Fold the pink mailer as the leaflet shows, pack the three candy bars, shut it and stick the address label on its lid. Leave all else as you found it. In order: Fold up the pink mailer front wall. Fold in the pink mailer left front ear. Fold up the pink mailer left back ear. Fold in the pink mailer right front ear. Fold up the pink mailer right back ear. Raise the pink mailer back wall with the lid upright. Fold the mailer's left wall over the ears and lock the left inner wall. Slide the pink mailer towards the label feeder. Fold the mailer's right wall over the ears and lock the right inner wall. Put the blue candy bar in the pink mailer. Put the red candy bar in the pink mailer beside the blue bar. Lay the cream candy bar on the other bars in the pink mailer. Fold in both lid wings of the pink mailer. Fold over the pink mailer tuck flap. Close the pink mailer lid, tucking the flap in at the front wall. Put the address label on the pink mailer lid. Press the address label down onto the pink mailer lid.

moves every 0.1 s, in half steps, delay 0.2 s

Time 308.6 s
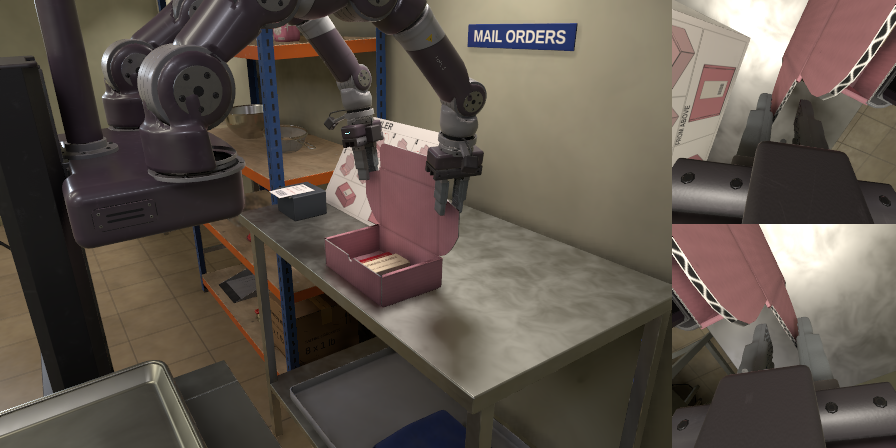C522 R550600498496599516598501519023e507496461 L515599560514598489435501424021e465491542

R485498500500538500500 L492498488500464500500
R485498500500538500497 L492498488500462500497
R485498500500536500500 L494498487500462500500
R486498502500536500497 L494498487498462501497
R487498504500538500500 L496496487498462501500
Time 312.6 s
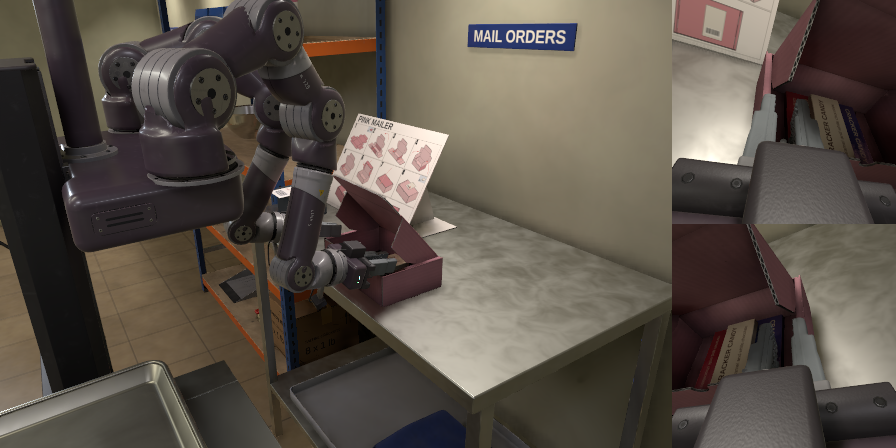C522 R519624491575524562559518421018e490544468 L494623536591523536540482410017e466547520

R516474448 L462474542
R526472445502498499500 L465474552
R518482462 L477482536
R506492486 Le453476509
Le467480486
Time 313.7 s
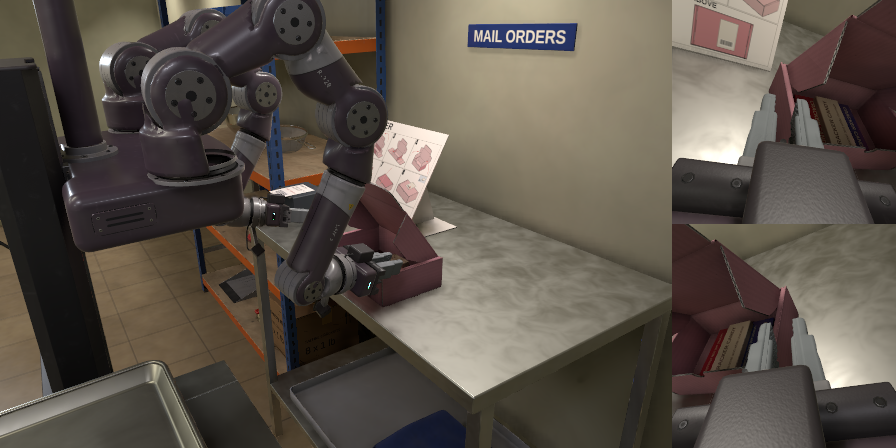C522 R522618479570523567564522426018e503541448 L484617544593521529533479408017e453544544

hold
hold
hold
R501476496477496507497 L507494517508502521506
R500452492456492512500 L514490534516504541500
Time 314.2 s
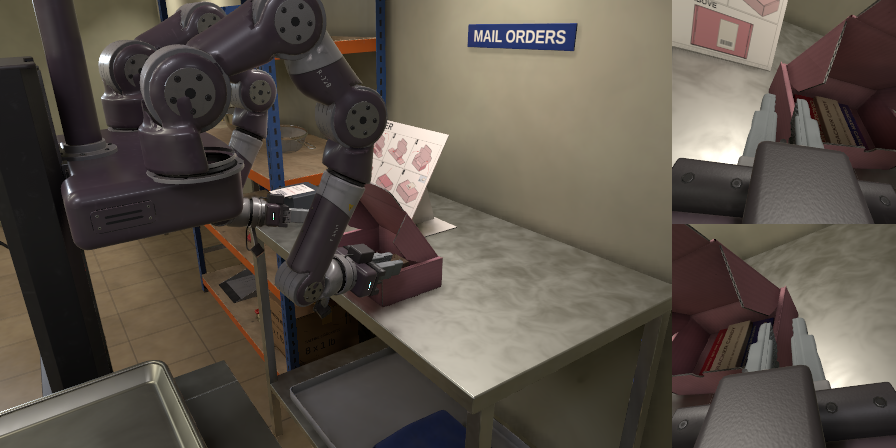C522 R522618479570523567564522426018e503541448 L484617544593521529533479408017e451542543

R497438488445488511497 L516486541520508550500
R495434489444486507500 L514486542521510552500
R492428494446480501497 L515484546522512550500
R492424500447476496500 L518484549524512547500
R489422511450472493497 L522484550524516547500
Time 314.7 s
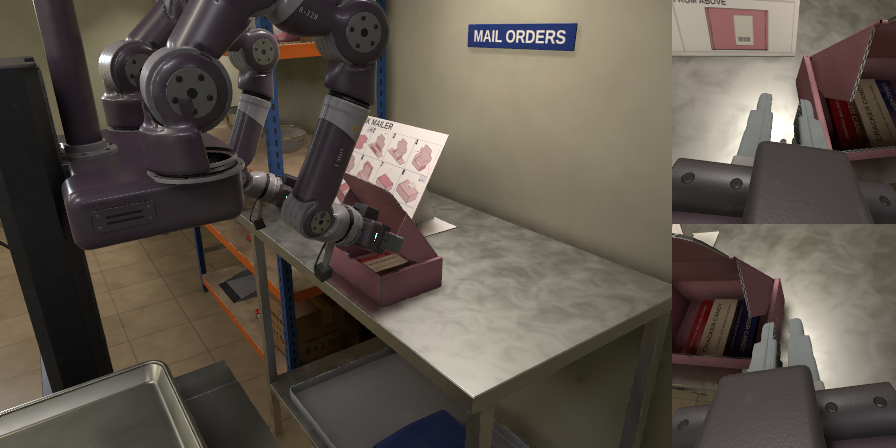C522 R522603476561556557572492431008e502504450 L489614555580553529529510405023e454517547

R484422523454468492500 L528486548522520548500
R479426535456462492500 L537490544519522546500
R476430546457460494500 L546492537517524547500
R473442560460458497500 L555498526513528546500
R470454571461456503500 L561502518509532545500
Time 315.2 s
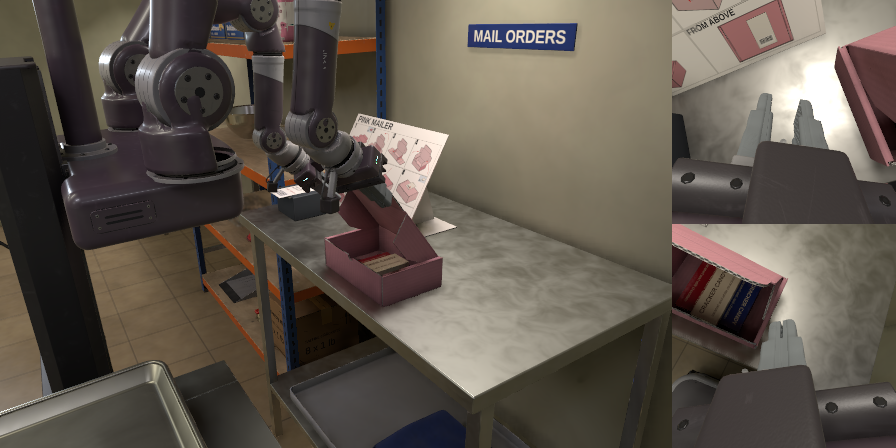C522 R517584483550574546586464465000e484472453 L498611568558576530501536407023e456499545

R468472578463456510500 L565506511504534543500
R472484577464458512500 L567506508501534541500
R477494565468464505500 L561508502496534537500
R478496556474472497500 L556508493492532531500
R477498552478476488500 L549508482489532526500
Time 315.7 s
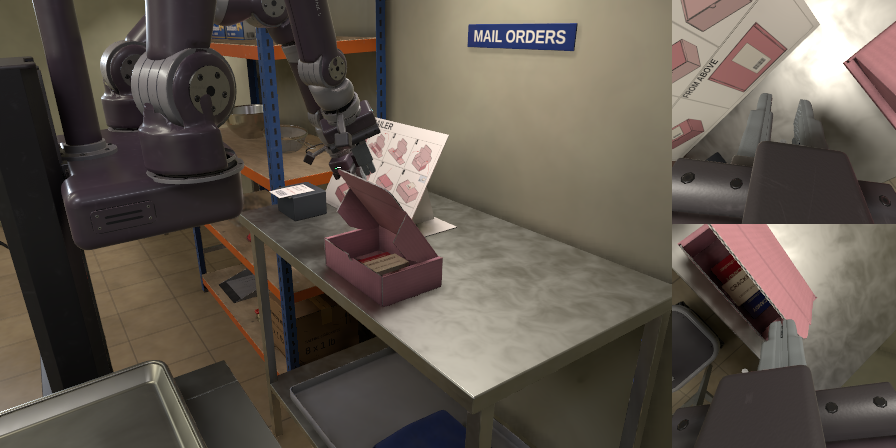C522 R511577502531589534593464511000e475463458 L516613571533593518459531414023e464501542

R478500548479476477500 L546510470479536522500
R480500545483474468500 L539510460474542518500
R481498545489474461500 L531508454472546510500
R486496537497480466500 L526508451474544503500
R491496519501490481500 L525510449479540498500
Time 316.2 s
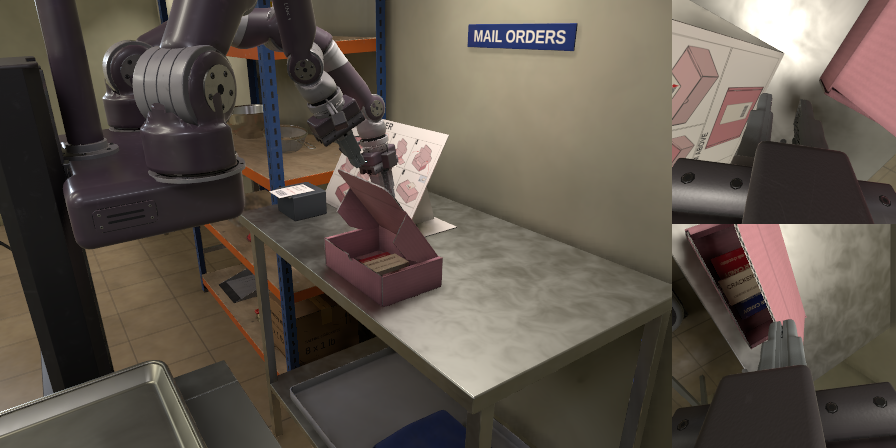C522 R506578515544586526577449538000e469465473 L528616564516598492427506432023e471515543

L530514437487532497500
R501498498 L541518418
R501498498500500500500 L538516421
L520508455499500498500
hold
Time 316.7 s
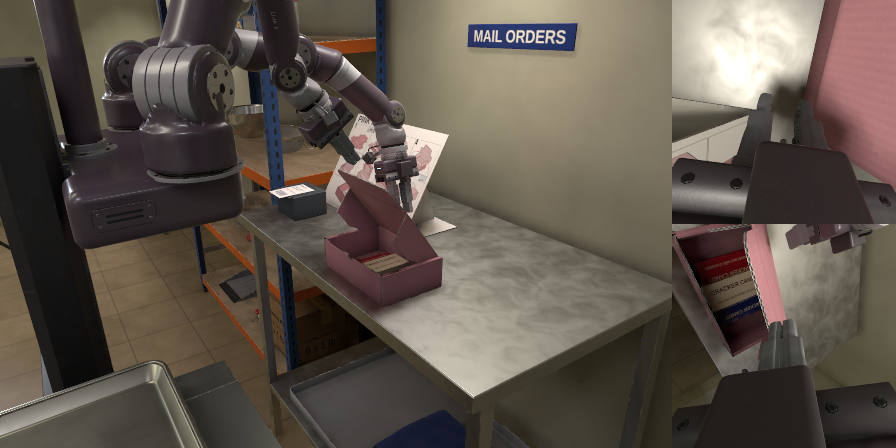C522 R505578518550582528571443542000e467466476 L537620546513597479414500449023e476526537

R496498499
L496498501
hold
hold
R500498494 L499498496
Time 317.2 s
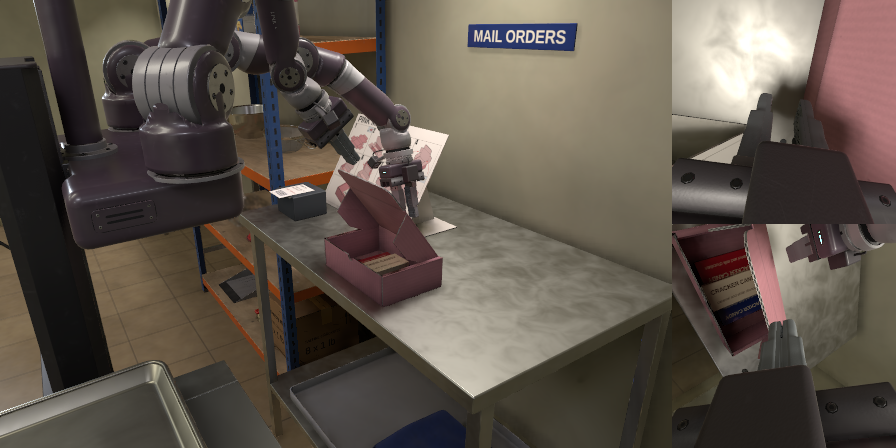C522 R505578518550582528571443542000e467466476 L538620545514597478414501450023e476527536

hold
hold
hold
R498512499503498497500 L495514497
R496526499505498495500 L490530494
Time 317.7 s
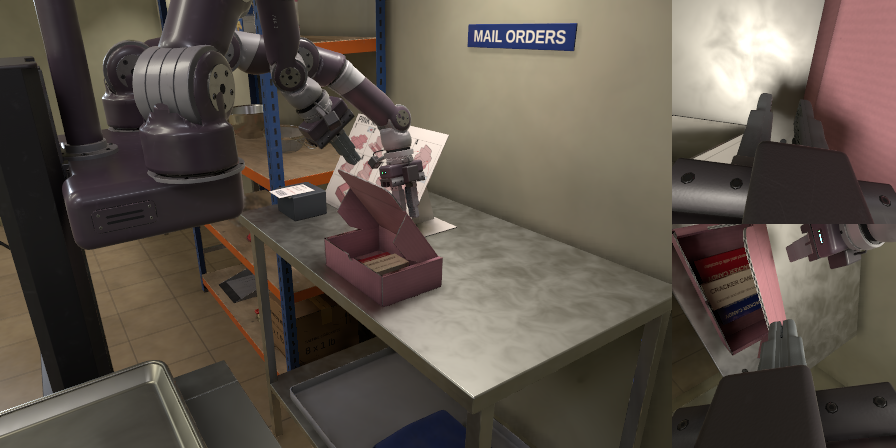C522 R505577517550582528571443542000e467466476 L538620545514597478414501449023e476527536

R494532500504498493500 L488538493500498500500
R494530500504498493500 L488534495
R498524501 L488520493
R502520501 L490504493
R502514499502500499500 L492498494
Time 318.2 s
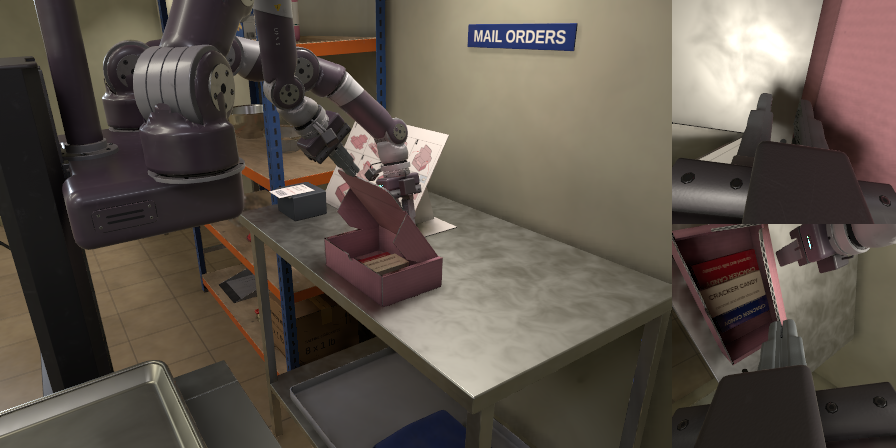C522 R505585518553579532567438541000e468473482 L535628544514597478414501449023e475531536

R496512495
R494514493501500498500
R492518492
R492522492
R492526492500500500500
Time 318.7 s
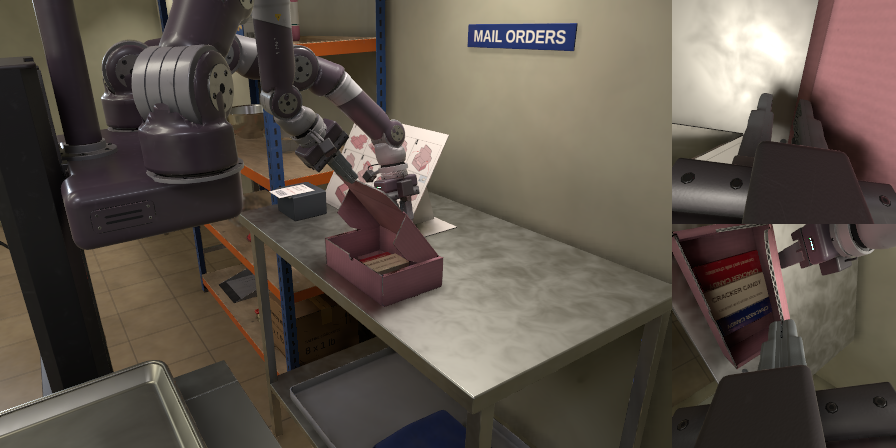C522 R503588517554577533566436540000e467475485 L535628544515597479414502449023e475531536

R494532493499500498500
R495540495501500498500
R498546499501500498500
R504550501501502498500
R510550506501502498500
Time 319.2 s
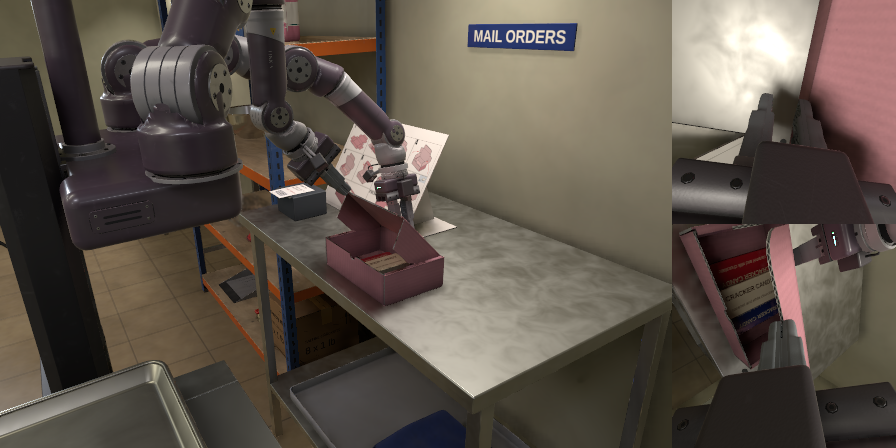C522 R499595514556576534565435540000e466482489 L535628544516597479414503449022e475531536

R512548505501500496500
R514542506
R517538508501500498500
R520532511501500498500
R522526511501500498500
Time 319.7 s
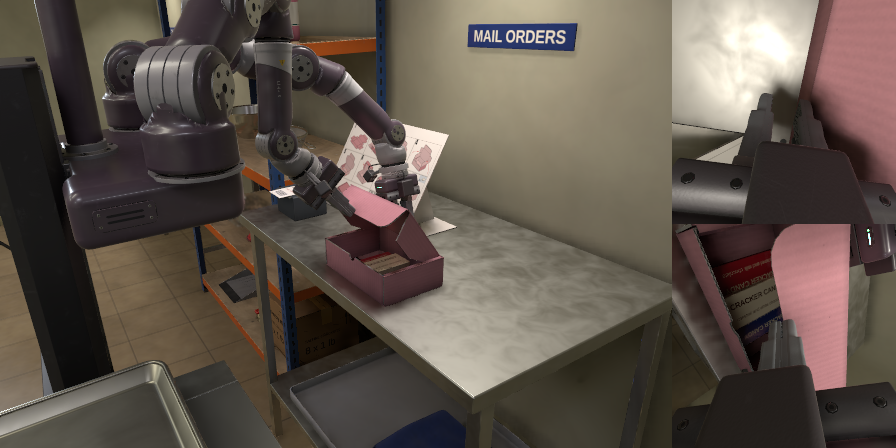C522 R503607517557574534564433539000e469495495 L535628544515597479414502449023e475530536

R520518511
R517512508
hold
R499498498
R480490487499500502500
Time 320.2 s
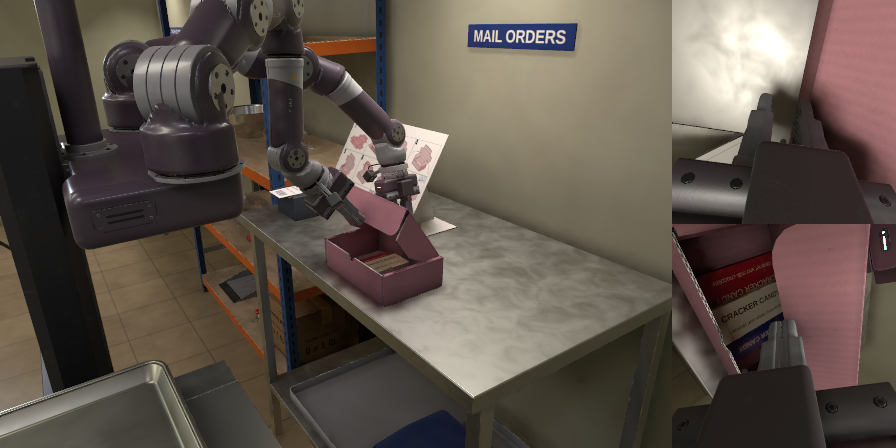C522 R507612519558574535563432538000e472500497 L535628544514597478414501449023e475530536

R464478477496500507500
R455460471494500510500
R458444475493500512500
R472434483493500512500
R492430494491500513500
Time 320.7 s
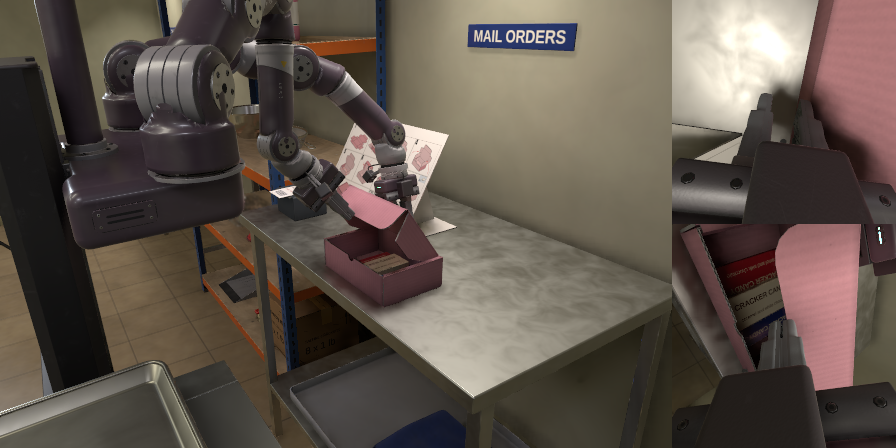C522 R499604515553578532567438541000e467489493 L535628543514597478414501449023e475530536

R519438509491500513500
R541452522493500512540
R556470530493502512540
R559486531493500512540
R538494523496500507534
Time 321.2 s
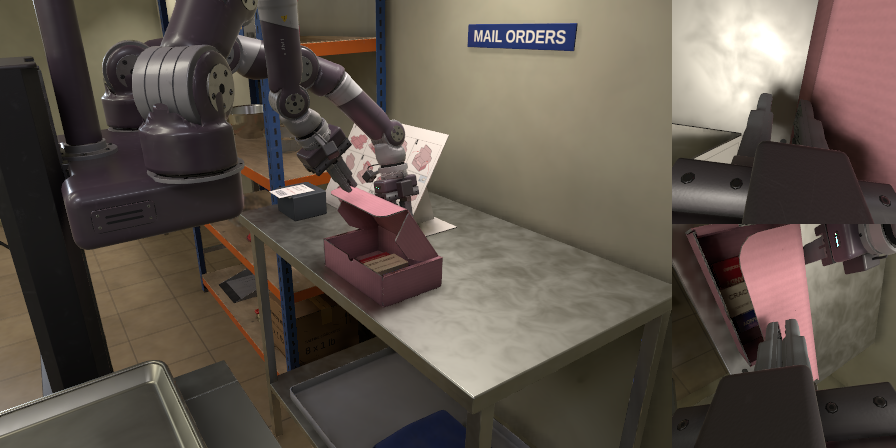C522 R506590518544586526574449544036e472475483 L535628543514597478414501449023e475530536

hold
hold
hold
hold
hold
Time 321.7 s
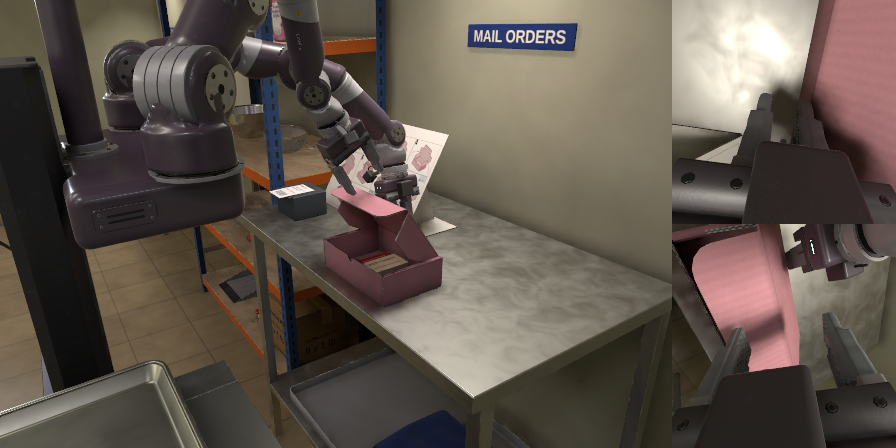C522 R510590521541588525575452545070e475475482 L535628543514597478414501449023e475530536

hold
R504512499500498500500
R506526498499496502500
R506536498
R504540499
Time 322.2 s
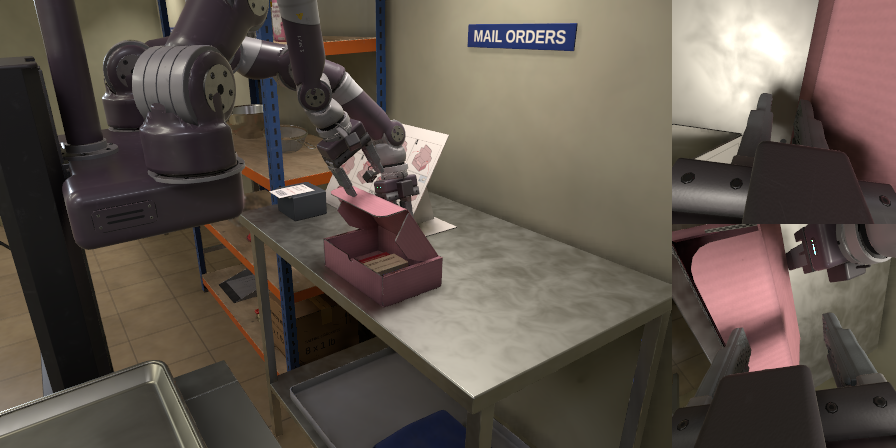C522 R511593522540588525575453547070e476477483 L535628543514597478414501449023e475530536

R502538499
R499534498500500500492
R502532499
R502530499501500498476
R497526497503500495500
